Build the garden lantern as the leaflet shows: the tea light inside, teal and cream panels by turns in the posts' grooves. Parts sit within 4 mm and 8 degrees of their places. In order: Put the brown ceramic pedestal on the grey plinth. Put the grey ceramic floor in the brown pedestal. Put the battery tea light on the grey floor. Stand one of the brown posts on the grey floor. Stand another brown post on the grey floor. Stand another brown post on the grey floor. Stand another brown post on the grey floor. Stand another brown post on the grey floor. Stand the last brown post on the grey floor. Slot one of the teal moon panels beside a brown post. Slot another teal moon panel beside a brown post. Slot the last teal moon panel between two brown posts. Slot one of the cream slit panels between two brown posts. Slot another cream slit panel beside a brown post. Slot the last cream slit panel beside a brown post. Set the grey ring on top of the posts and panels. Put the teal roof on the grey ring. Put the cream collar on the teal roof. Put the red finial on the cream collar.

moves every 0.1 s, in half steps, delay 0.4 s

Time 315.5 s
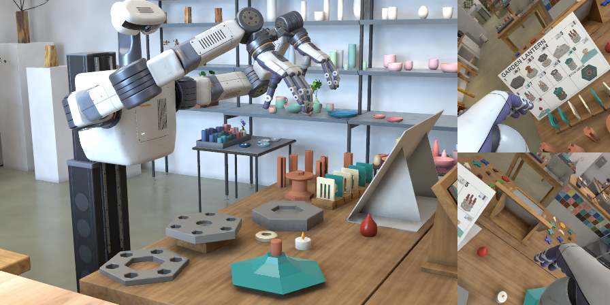C512 R535554631500600500585500447096t515488623i521606624m504606625r487607622l472604602e446536606 L569554753500600500415500553096t515512623i521394624m504394625r487393622l472396602e522557825

hold
B499500495
B495500482
B490500465
B485499449
B482499438
B481498433
B482497435
B483497441
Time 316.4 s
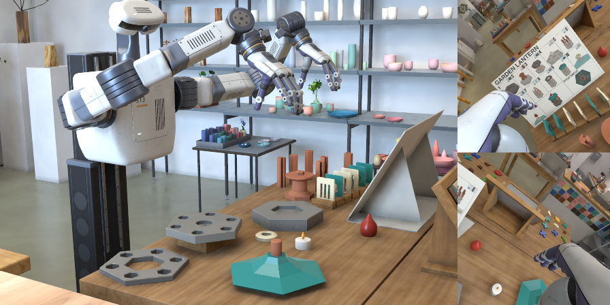C512 R526554625500600500581500441096t515488623i521606624m504606625r487607622l472604602e438536606 L568554744500600500419500559096t515512623i521394624m504394625r487393622l472396602e525557821

B486497451
B491497468
B497498485
hold
hold
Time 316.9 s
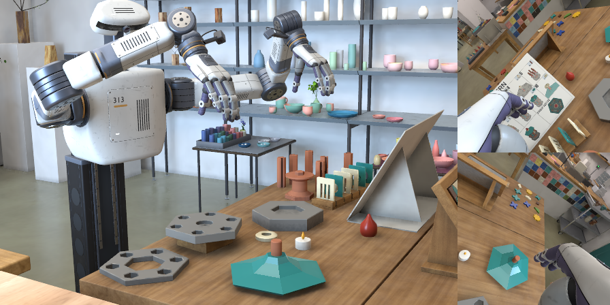C512 R489554606500600500565500424096t515488623i521606624m504606625r487607622l472604602e400536609 L558554713500600500435500576096t515512623i521394624m504394625r487393622l472396602e535557797

hold
hold
hold
hold
hold
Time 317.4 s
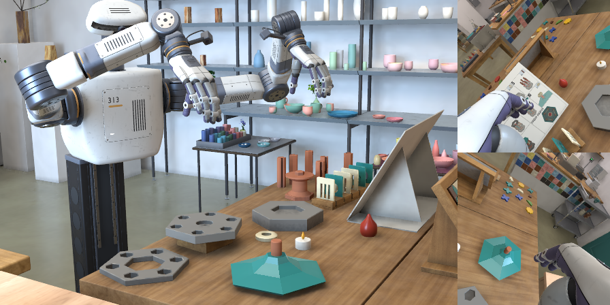C512 R483554604500600500562500422096t515488623i521606624m504606625r487607622l472604602e391536610 L556554707500600500438500578096t515512623i521394624m504394625r487393622l472396602e536557791

hold
hold
hold
hold
Li501500500r500507501l500501501
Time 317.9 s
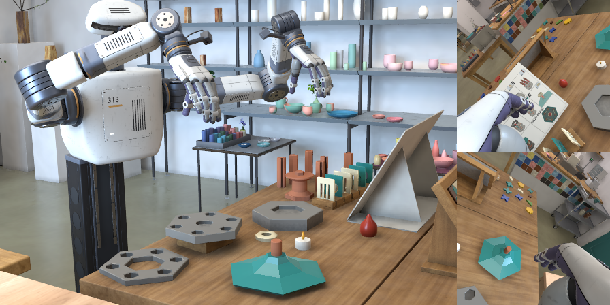C512 R483554604500600500562500422096t515488623i521606624m504606625r487607622l472604602e391536610 L555554707500600500438500578096t515512623i521394624m504394625r487393622l472396602e536557791

Li502500500m501500500r500533498l501518507
Li502500500m502500500r501561474l505549500
Lr502555453l507563474
Lr500530450l505543454
Lr501508473l501516459
Lr501501492l500500480
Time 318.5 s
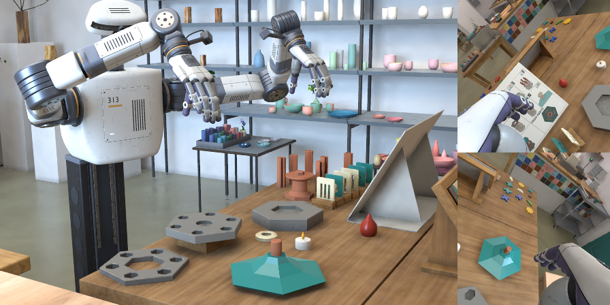C512 R483554604500600500562500422096t515488623i521606624m504606625r487607622l472604602e391536610 L555554707500600500438500578096t515512623i522395624m504394625r487405623l472400605e536557791

Lr501500498l501500497
L500506502r500499496l501500498
L499516504
L498534508500504500500r500500498
L497554514500506500500r500500499l500500499
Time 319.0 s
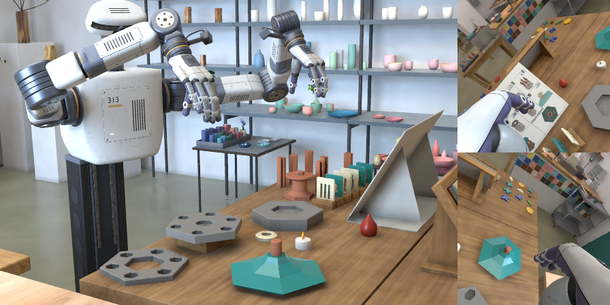C512 R483554604500600500562500422096t515488623i521606624m504606625r487607622l472604602e391536610 L555554707500600500438500578096t515512623i523394624m506394625r490460570l478461562e536557791

L496574517500510500500
L495590521500516500500
L494600525500520500500
L493606527500522500500
L494604525500522500500
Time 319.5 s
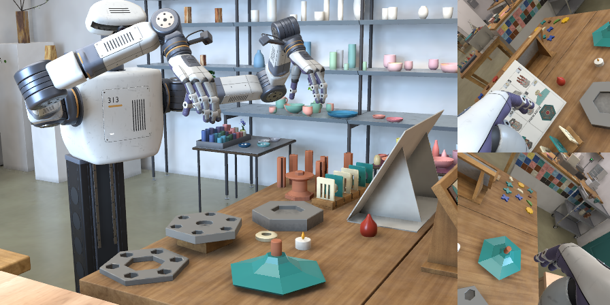C512 R483554604500600500562500422096t515488623i521606624m504606625r487607622l472604602e391536610 L555560708500600500440500580096t515512623i523394624m506394625r490460567l479461560e534558796

L494604525500520502500
L494598523498518501500
L495590521498516500500
L495578519500514500500
L496566516500510500500e489500512
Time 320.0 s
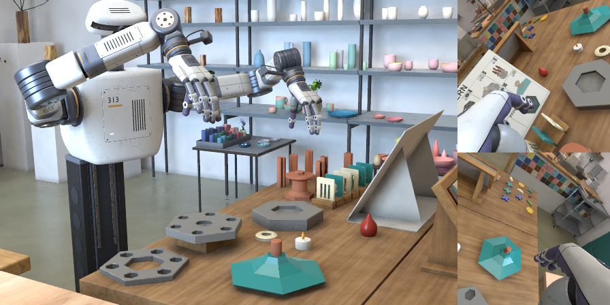C512 R483554604500600500562500422096t515488623i521606624m504606625r487607622l472604602e391536610 L554584714500600501453500588096t515512623i523394624m506394625r490460566l479461560e523557813

L497552512500506500500
L498536508500504500500
L499524506500502500500
L499512504
hold
